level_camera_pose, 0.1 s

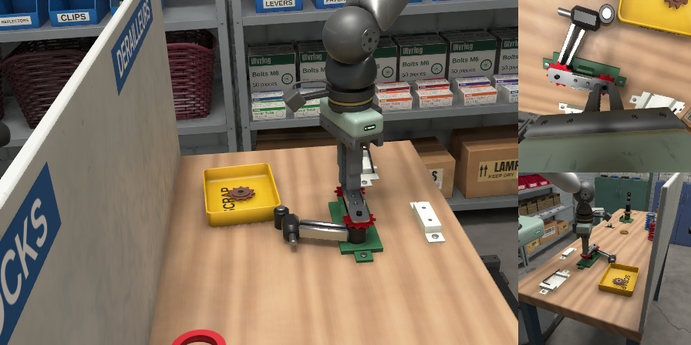R 111 467 876, 0 100 0, -37 0 93, 14. Camera 529, -3 46 89, 100 6 0
R528617469500600500463500593014

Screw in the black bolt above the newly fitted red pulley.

R528617469500600500460500592014
